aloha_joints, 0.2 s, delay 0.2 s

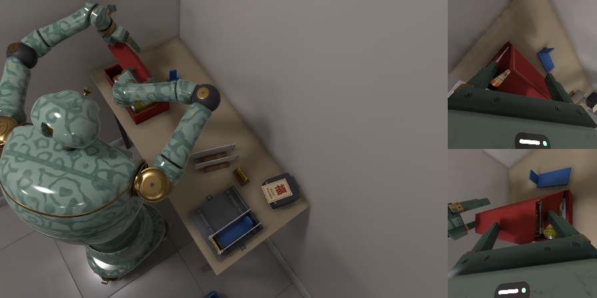R joints 119 17 -106 123 -158 97 123, 490 -8 221, 75 11 -65, -37 -75 -55, 101. L joints 96 27 -74 71 -121 93 9, 642 113 212, 26 -34 -90, -16 -94 31, 100. Torso joints 311. Base. Camera -178 -397 1250, 43 -1 -90, 27 -95 14
[1.675, 0.464, -1.294, 1.241, -2.112, 1.632, 0.156, 0.91, 2.072, 0.299, -1.844, 2.152, -2.750, 1.685, 2.150, 0.92, 0.311, 0.000, 0.000, 0.000]

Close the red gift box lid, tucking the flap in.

[1.555, 0.622, -1.240, 1.484, -2.127, 1.520, 0.242, 0.91, 2.165, 0.101, -2.007, 2.169, -2.772, 1.670, 2.275, 0.91, 0.312, 0.000, 0.000, 0.000]
